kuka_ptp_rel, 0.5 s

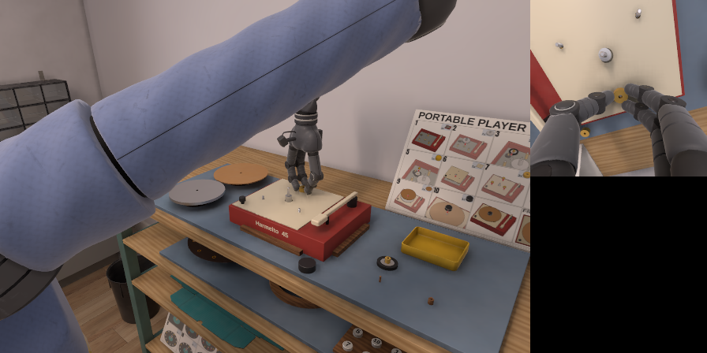R joints 117 27 -117 97 -73 23 91, 804 -127 87, -1 1 -100, 38 92 0, 14, tips 0 -19 176, 15 19 177, -15 16 177. Torso joints 567. Base. Camera 29 -657 506, 69 61 -39, 65 -76 -3

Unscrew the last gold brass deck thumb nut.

PTP_REL {A1 4.03, A2 -1.91, A3 -6.68, A4 0.72, A5 6.37, A6 3.11, A7 -50.53}
GRIP(0.0)
SET_index({index_x 0.0, index_y -1.0, index_z -0.1})
SET_middle({middle_x 0.0, middle_y -1.1, middle_z 0.3})
